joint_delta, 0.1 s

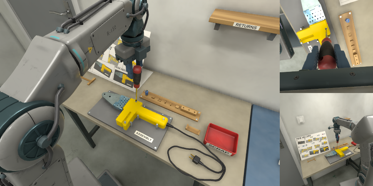R joints -5 9 11 79 -2 93 110, 486 110 214, 0 0 -100, 100 -6 0, 32. Torso joints 253. Camera 192 -193 567, 49 46 -74, 67 -74 -3

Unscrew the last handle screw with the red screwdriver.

R518506524498496499190491
